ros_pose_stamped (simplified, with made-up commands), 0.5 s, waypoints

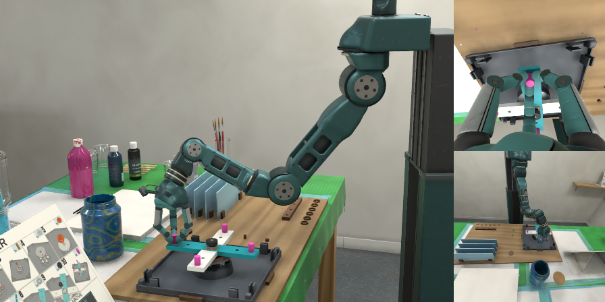R 584 67 109, 0 0 -100, -80 -61 0, 10, tips 0 -12 152, 12 7 152, -13 7 151. Base. Camera 333 1608 753, 6 -97 -25, -100 -6 -3
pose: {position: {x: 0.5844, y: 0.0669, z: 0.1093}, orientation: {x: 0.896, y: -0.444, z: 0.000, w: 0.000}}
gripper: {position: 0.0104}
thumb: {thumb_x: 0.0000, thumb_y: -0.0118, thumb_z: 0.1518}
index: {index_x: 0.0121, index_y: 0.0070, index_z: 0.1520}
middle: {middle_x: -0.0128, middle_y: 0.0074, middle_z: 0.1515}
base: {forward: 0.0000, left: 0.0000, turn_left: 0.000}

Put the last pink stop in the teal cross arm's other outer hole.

pose: {position: {x: 0.5845, y: 0.0669, z: 0.1103}, orientation: {x: 0.896, y: -0.444, z: 0.000, w: 0.000}}
gripper: {position: 0.0182}
thumb: {thumb_x: 0.0000, thumb_y: -0.0166, thumb_z: 0.1512}
index: {index_x: 0.0152, index_y: 0.0086, index_z: 0.1517}
middle: {middle_x: -0.0158, middle_y: 0.0090, middle_z: 0.1511}
base: {forward: -0.0001, left: 0.0000, turn_left: 0.000}
